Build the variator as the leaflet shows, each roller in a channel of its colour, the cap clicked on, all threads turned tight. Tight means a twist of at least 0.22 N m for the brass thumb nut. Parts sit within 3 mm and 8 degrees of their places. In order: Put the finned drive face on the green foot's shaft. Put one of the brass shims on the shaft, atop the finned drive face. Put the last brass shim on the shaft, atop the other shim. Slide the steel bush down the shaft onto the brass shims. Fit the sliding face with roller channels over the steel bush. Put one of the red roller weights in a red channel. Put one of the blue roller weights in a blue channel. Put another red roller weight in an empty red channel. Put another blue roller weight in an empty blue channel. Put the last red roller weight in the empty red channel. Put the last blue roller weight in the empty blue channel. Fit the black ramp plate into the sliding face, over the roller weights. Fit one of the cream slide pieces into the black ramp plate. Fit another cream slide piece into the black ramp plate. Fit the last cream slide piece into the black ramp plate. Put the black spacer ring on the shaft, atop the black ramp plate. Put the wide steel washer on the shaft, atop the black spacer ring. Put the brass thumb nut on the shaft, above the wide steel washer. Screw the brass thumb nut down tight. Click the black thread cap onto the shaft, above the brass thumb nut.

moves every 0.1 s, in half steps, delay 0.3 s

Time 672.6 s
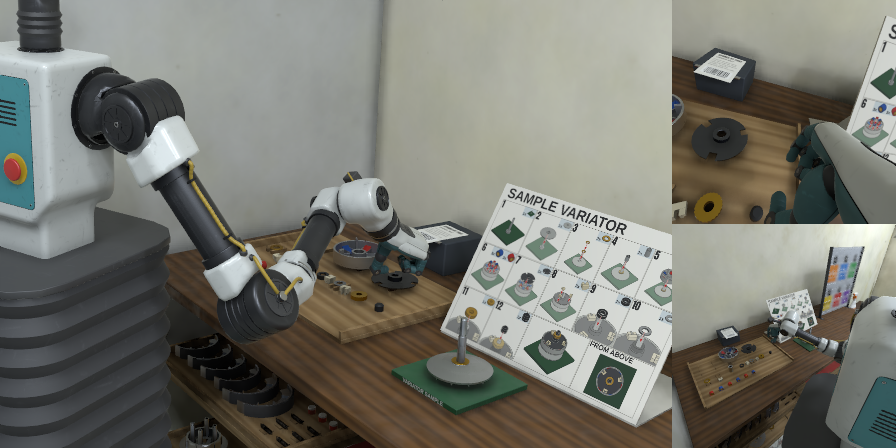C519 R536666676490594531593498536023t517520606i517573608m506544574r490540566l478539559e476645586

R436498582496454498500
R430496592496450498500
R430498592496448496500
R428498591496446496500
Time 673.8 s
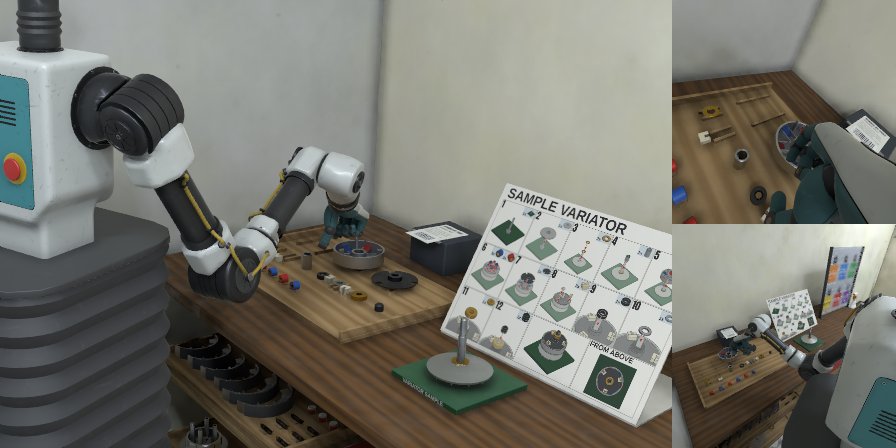C519 R503666717478597511535497594023t517520606i517573608m506544574r490540566l478539559e458648632

R426500589500448494500
R428506587500450494500
R435516578502454496500
R454528553502468496500
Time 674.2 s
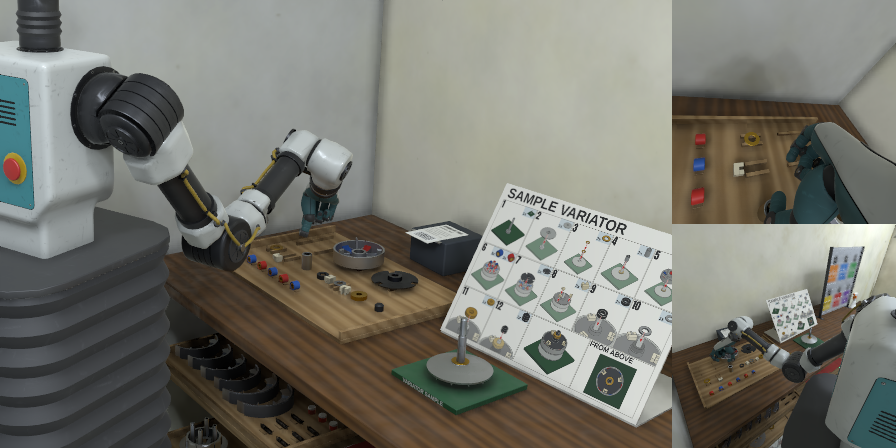C519 R487667737480598501494498600023t517520606i517573608m506544574r490540566l478539559e452637654

R474538526502482498500
R489528507
R498510502
hold
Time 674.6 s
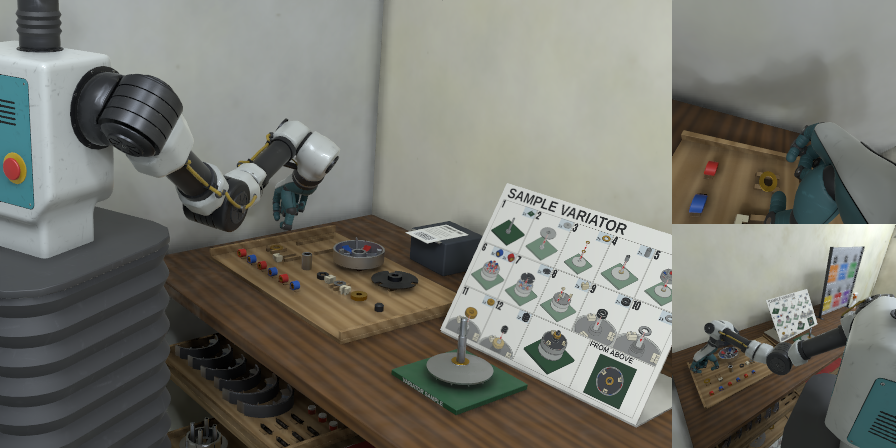C519 R476670750483598496468498595023t517520606i517573608m506544574r490540566l478539559e452627663

hold
hold
R498518500
R500540502
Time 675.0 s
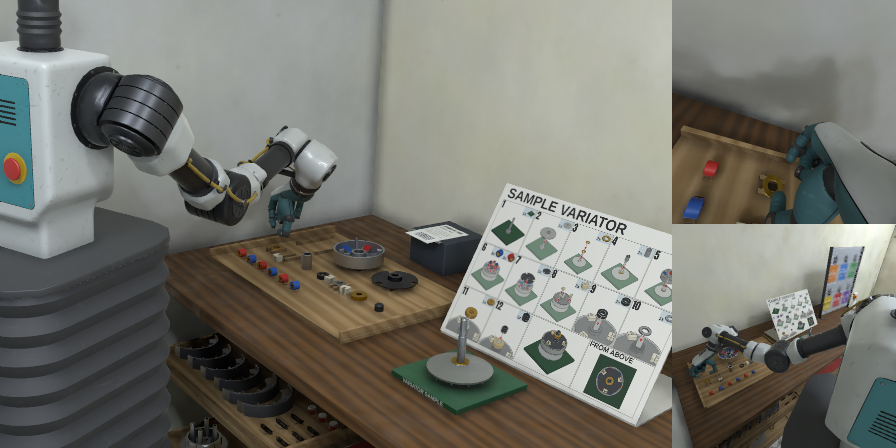C519 R475674751483598497466497594023t517520606i517573608m506544574r490540566l478539559e452626664

R500552500
R500546500
R498526500
R498508500
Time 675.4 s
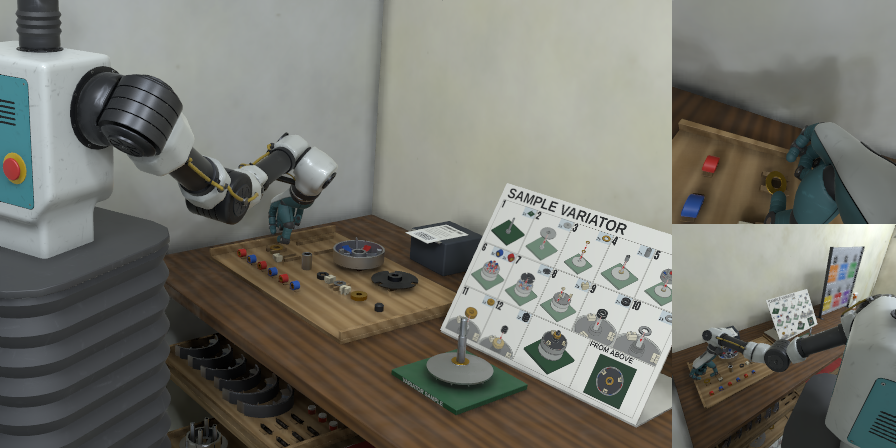C519 R476680751483598496466497594023t517520606i517573608m506544574r490540566l478539559e453625664

Ri499502500
Rt500504500i500496500
hold
Rt500505500i500496501
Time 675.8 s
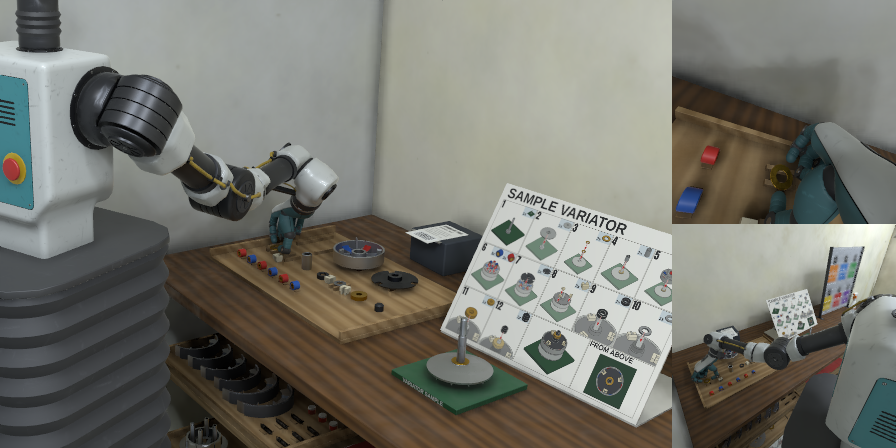C519 R476684752483598498466496594023t517520606i517572607m506544574r490540566l478539559e454624665

Ri500496501
Rt500503500i501495500
Rt500503500i501495500
Rt500499500i500499500
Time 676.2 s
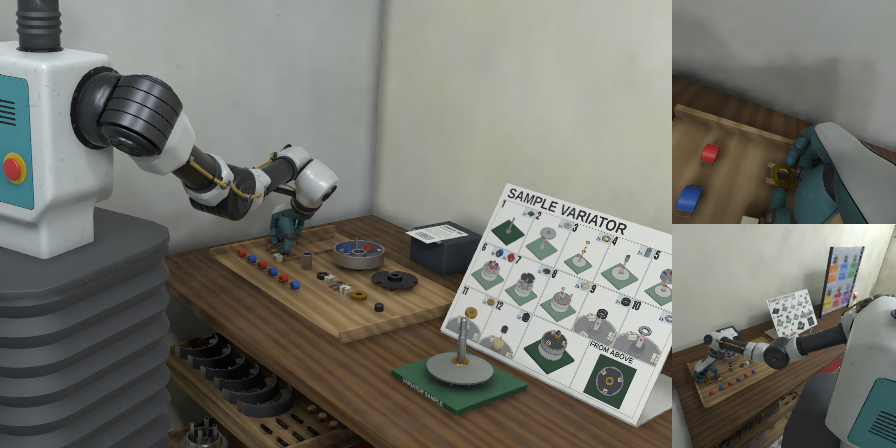C519 R476685752483598497466497594017t517524606i517567608m506544574r490540566l478539559e454624665

Rt500502499i500497498m500500499r500500499l501500499
Rt500503499i500496498m500500497r500500497l501500497
Rt501504499
Rt500503499i501495498m500500497r500500497l500500497
Rm500500497r500500497l500500498
Rm500500497r500500497l500501498
